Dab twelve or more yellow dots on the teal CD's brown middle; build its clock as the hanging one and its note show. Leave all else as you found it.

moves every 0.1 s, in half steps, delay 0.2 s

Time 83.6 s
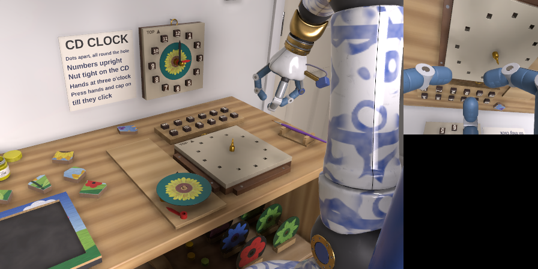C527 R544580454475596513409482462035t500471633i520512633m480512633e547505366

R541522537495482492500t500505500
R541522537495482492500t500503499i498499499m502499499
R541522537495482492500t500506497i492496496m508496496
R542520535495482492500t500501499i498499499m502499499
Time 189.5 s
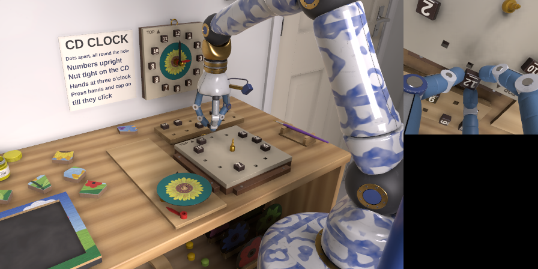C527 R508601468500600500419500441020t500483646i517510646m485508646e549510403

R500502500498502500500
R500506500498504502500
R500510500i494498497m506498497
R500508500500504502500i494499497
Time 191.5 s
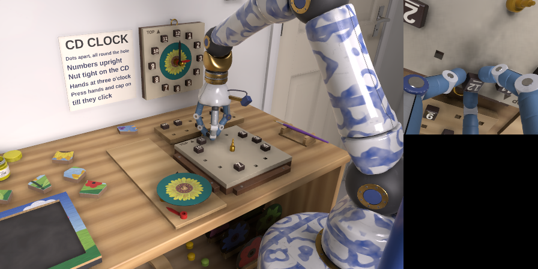C527 R508608469498600498416497447019t500485646i516509646m484509647e546512405

hold
hold
Rt500501499i496499499m504498498
Ri498500500m502499500
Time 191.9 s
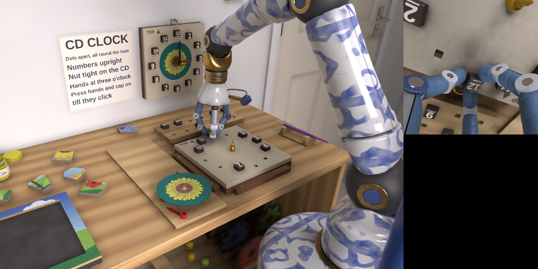C527 R508608469498600498416497447018t500485646i517509646m484508646e546512405

Rt500499500i500501500m500501500
Ri501501500m499501500
Rt500498501i502501500m498501500
Rt500497500m498501499
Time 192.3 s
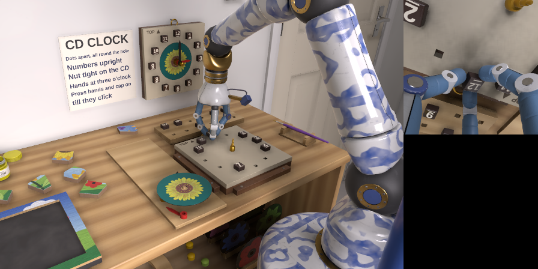C527 R508608469498600498416497447019t500485645i517509646m484508647e546512405

Rt500493500i504503500m496503500
Rt500492500i505503500m495504500
Rt500493500i503502500
Rt500496500
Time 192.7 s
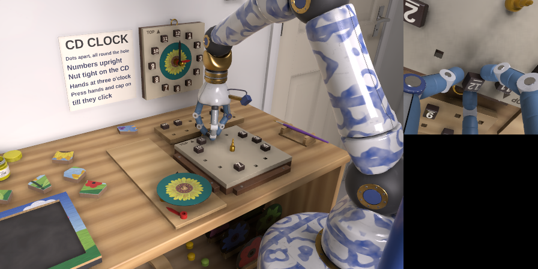C527 R508608469498600498416497447025t500481646i520511646m482509646e546512405

Rt500498500
Rt500499501
R500498500
R502480500
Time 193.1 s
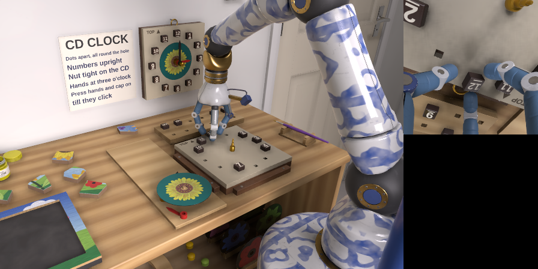C527 R508608469498600498416497447035t500474646i523513646m478513646e546512405

R502460506
R508450535500498500500
R517454571
R523472600500496498500
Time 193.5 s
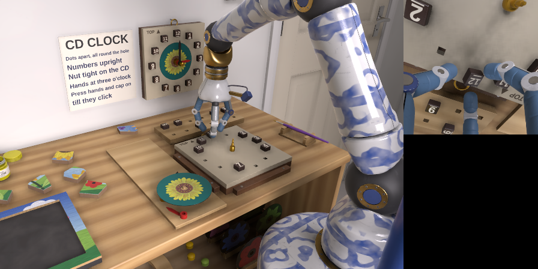C527 R508604469498600498415497447036t500474647i523513646m477513646e547511404

R526492612502494498500
R528502620
R528504620502496500500
R528504616504496500500
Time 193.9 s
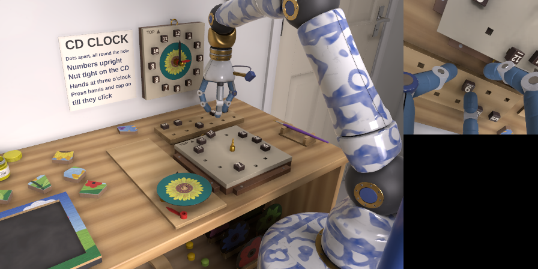C527 R512597487499600498417498444036t500474647i523513646m477513646e545517415

R524506612504496500500
R521512596504496500500
R517520577
R511528545
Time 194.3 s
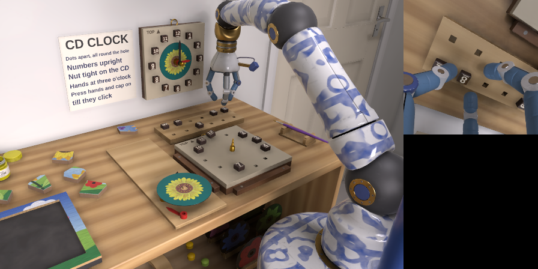C527 R518598511499600499419499442036t500474647i523513646m477513646e544532434

R503534516
R500522502
hold
R500500500
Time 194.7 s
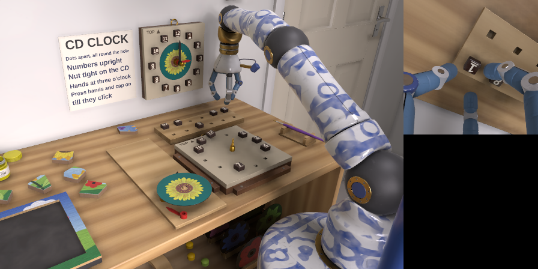C527 R521604522500600500419499441036t500474647i523513646m477513646e545543444

hold
Rt500501500m501500500
R498514496
R496528494500502498500
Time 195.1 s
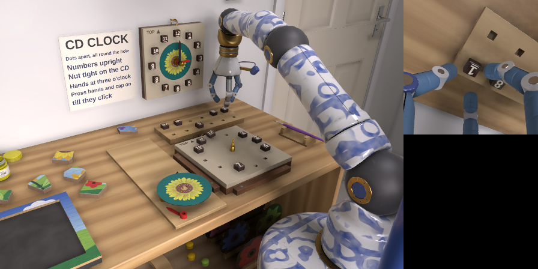C527 R521605522499600500419500441036t500474647i523513646m477513646e545543444

R498532496
R500528498500502500500
R500518498
hold
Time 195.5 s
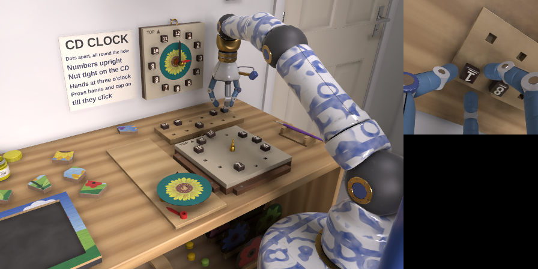C527 R520609521500600500419500442035t500475647i523513646m478513646e544543443

hold
hold
Rt500506500i496498500m504498500
Ri491496500
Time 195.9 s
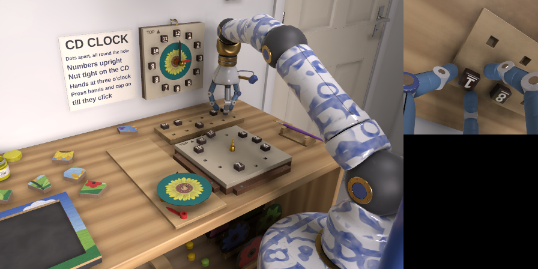C527 R520612521500600500418500442035t500475647i523512646m478513646e544543443

Rt500501499i494497500m504497500
Ri496498500m504497500
Ri497498500m504497500
Rt500504499i498499499m502499499
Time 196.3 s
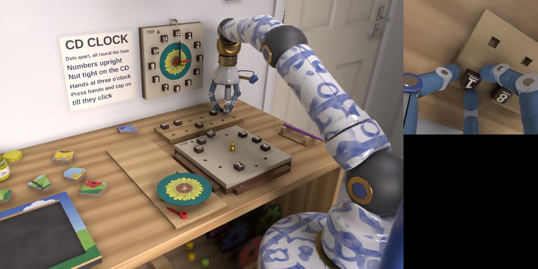C527 R520612521500600500418500442027t500477647i517510646m482511647e544543443

Rt500506498i495497497m505498497
Rt500506499
Ri495498498
hold
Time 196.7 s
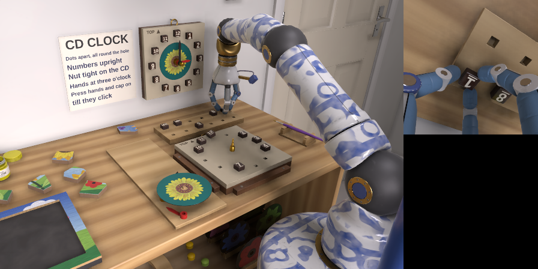C527 R520612521500600500418500442023t500479646i516508646m483509646e544543443

hold
hold
hold
hold
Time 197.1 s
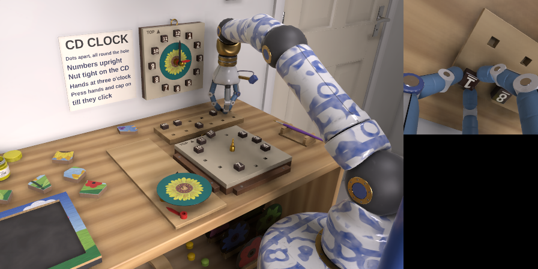C527 R520612521500600500418500442021t500481646i516508646m483509646e544543443

R500492500
R500474500
R501454492
R500434474e498464472
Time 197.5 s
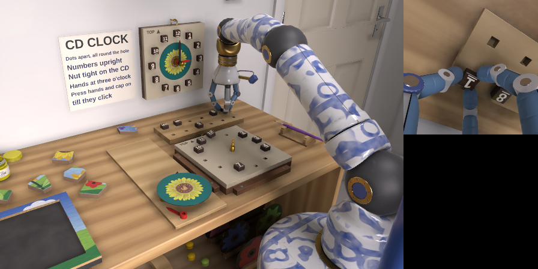C527 R520611521500600500418500442021t500481646i516508646m483509646e544543443

R498434444
R496452412
R498474390498498500500i495499498
R496486381
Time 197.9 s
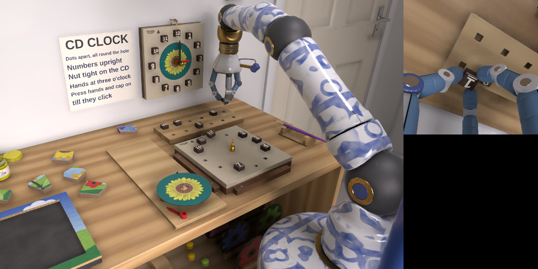C527 R520600515500600500418500442021t500481646i516508646m483509646e544535437

R496492383
R496494385498498498500
R497498396
R496506414
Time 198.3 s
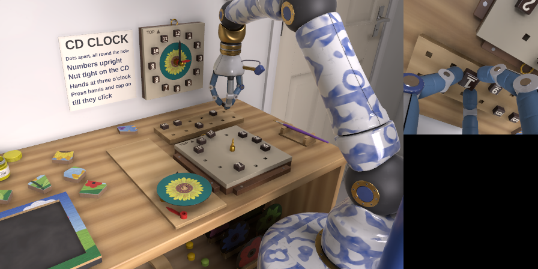C527 R519596492499600500419500441021t500481646i516508646m483509646e547517417

R498516440
R498526470m505499499
R501526492
hold
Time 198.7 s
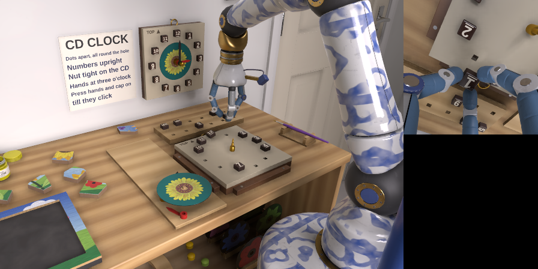C527 R518597474500600500419500441021t500481646i516508646m483509646e553509404

R500504500
hold
hold
R500500500
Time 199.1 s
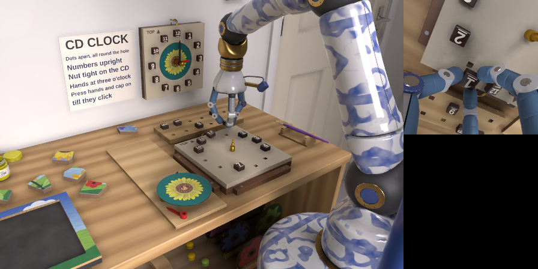C527 R519601473500600500419500441021t500481646i516508646m483509646e552509404

R500504500502498500500
R500508500
R500508498502498502500
R500508498502498502500
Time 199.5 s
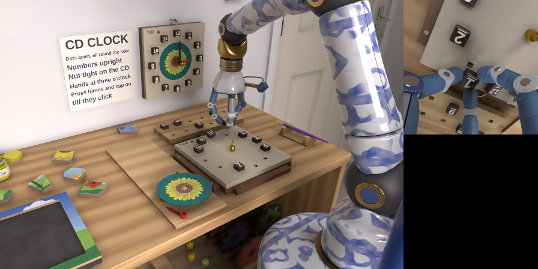C527 R518601473500600500420500440021t500481646i516508646m483509646e552509404

R500508500502496500500
R500508500502496500500m505500498
R500510500
R502508498502498500500
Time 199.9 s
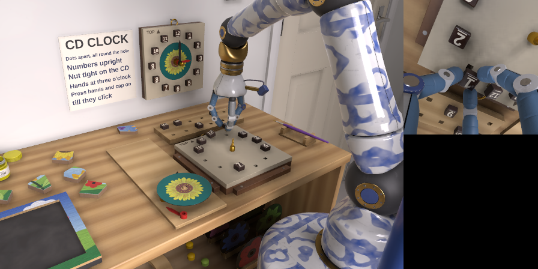C527 R518603473499600501421500439021t500481646i516508646m483509646e552509404

R500510500m505499498
R500510500
R500512500
R500510500i495499498
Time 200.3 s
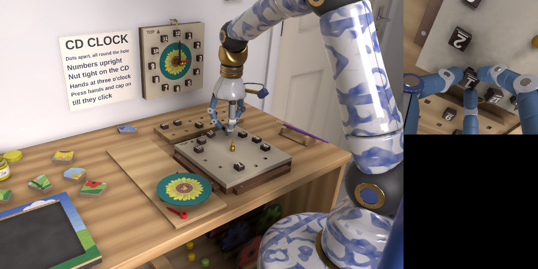C527 R518605473499600502422501438021t500481646i516508646m483509646e552509404

R500510500
R500512500
R500512500
R500508500
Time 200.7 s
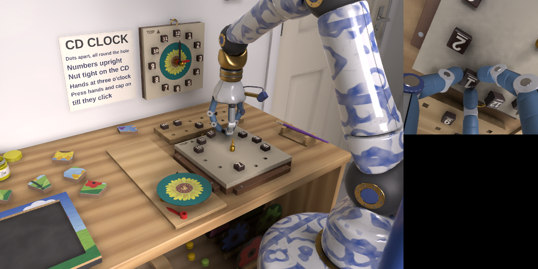C527 R518607473499600502422501438021t500481646i516508646m484509646e552510405

R500500500
Rt500502499m504499498
Ri495500499m505499498
hold
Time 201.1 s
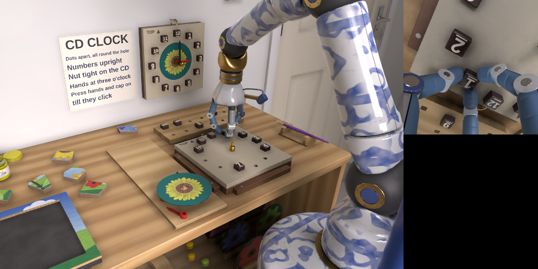C527 R518608473499600502422501437021t500481646i516508645m483509646e551510405

hold
hold
Rt500501500i496499499m504499499
Ri499500500m502500500
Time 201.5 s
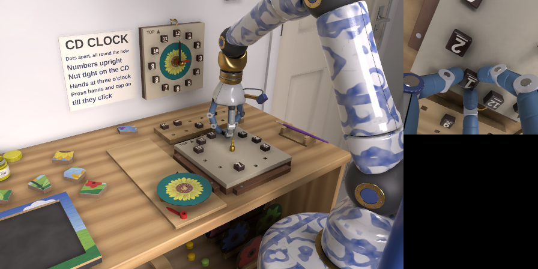C527 R518608473499600502422501438021t500482645i515509646m483509646e551510405

Rt500499500i501500500m499500500
Ri501501500m499501500
Rt500498500i502501500m499501500
Rt500497500i503502500m498502500
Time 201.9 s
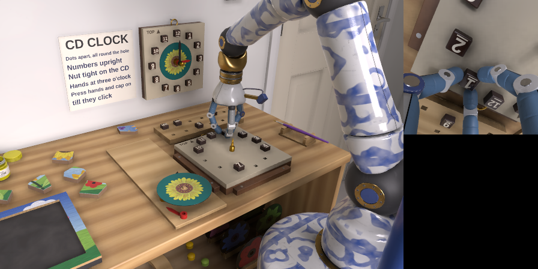C527 R518608473499600502422501438022t500482646i516509646m482510647e551510405

Rt500496500i504503500m497502500
Ri504503501m496503500
Ri504502501
Ri504502501
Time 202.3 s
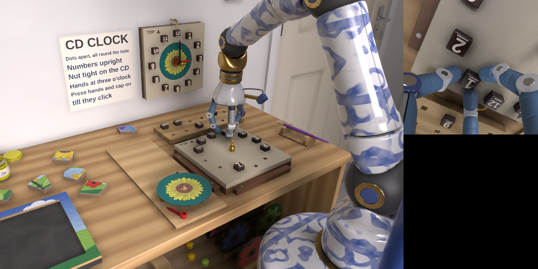C527 R518608473499600502422501438027t500478645i518510645m481511646e551510405

Rm500500499
Rm501499500
R500498500
R502480500
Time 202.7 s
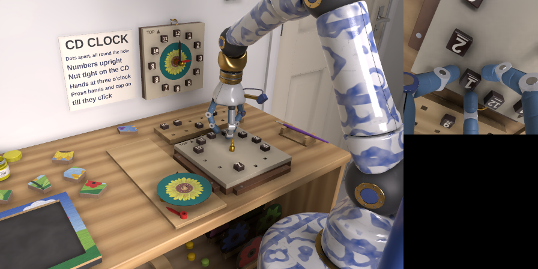C527 R518608473499600502422501438032t500477645i520511646m478513646e551510405

R500458506
R493448536t500499500m499501500
R487452573498502500500t500498501
R483470605496504500500t500498501
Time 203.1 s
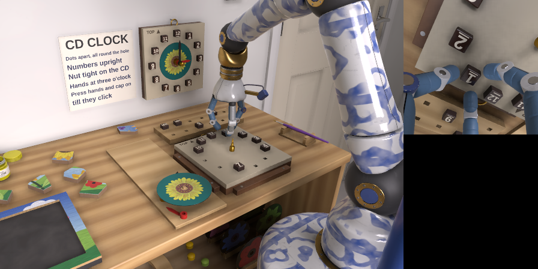C527 R518604473499600502422501438033t500477645i522512646m479512646e552509404

R482490617498504500500t500498501
R481502623498504500500
R480506617500504500500
R483514601
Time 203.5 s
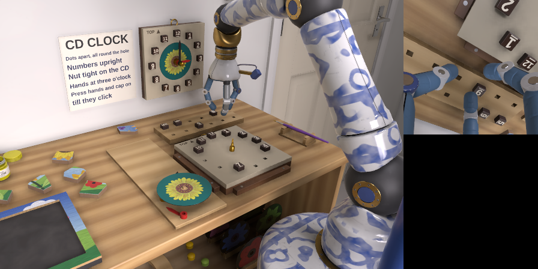C527 R515597492500600500421500439035t500475646i522512646m478513646e546518417

R486520579500502502500
R493530548
R497534518
R498524502
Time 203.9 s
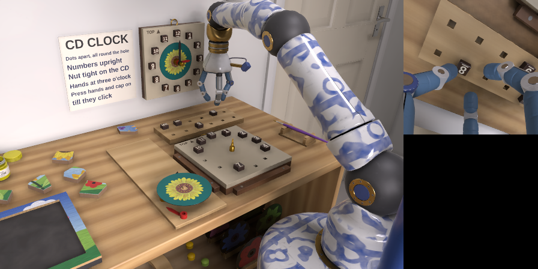C527 R512600512500600499419500441035t500474646i522512646m478513646e542536436

hold
hold
hold
R496508500
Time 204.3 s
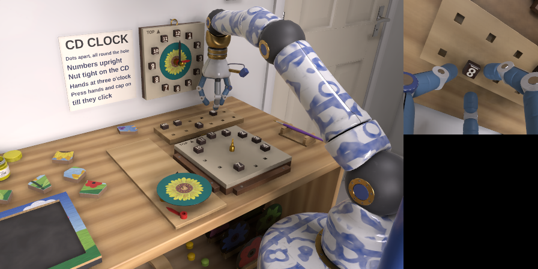C527 R512605514500600499419499441035t500474646i522512646m478513646e541539439

R494518500
R494524498
R498524498
R500522500
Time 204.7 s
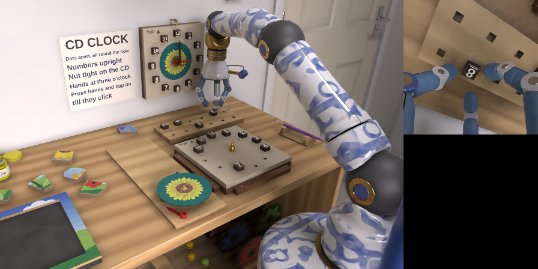C527 R511606514499600499419499441035t500474646i522512646m478513646e541540439

R500520500
R500512500
hold
hold
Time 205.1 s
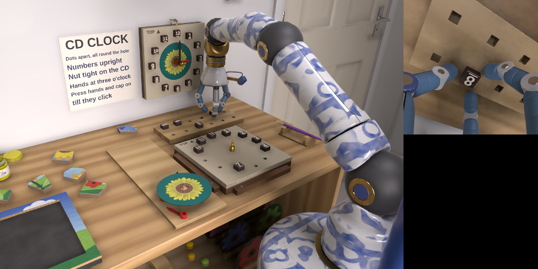C527 R511611514499600499419499441035t500474646i522512646m478513646e540540439

Rt500505500i496498500m504497500
Rt500507500i494497500m506496500
Rt500503499i496498499m504498499
Rt500504499i494497498m506497498
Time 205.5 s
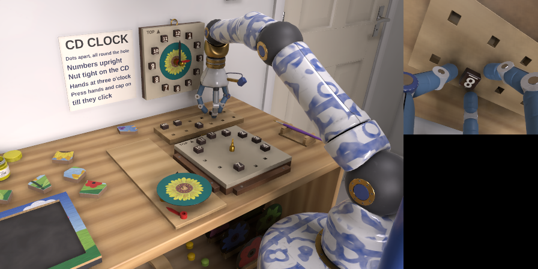C527 R511612514500600500419499441034t500475646i522512646m478513646e540540439

Rt500504499i495497498m505497498
Rt500504499
Ri496498499
hold
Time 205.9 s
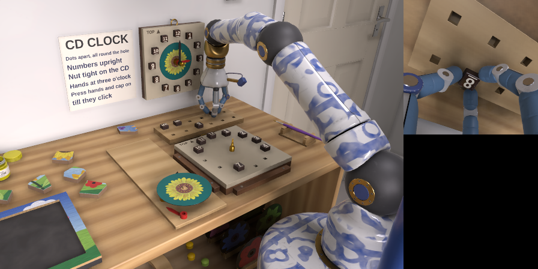C527 R511612514500600500419499441022t500481646i517509645m483509645e540540439

hold
hold
hold
hold
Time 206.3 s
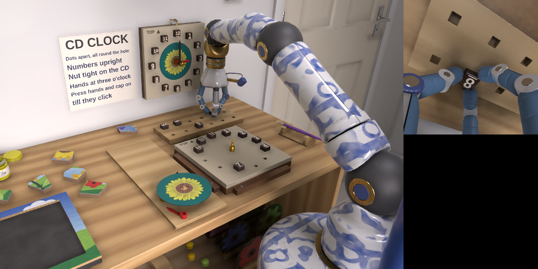C527 R511612514499600499419499441021t500481646i516509646m484509646e540540439

R500490500
R500472500
R501450492m504499498
R502432478
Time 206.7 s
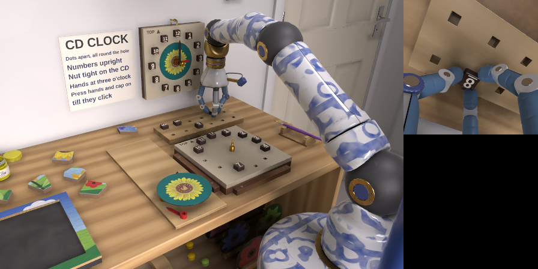C527 R511611514499600499419499441021t500481646i516509646m484509646e540540439

R502436450i496499498e500442450
R502460414m504499499e502418420
R502482388
R504492382
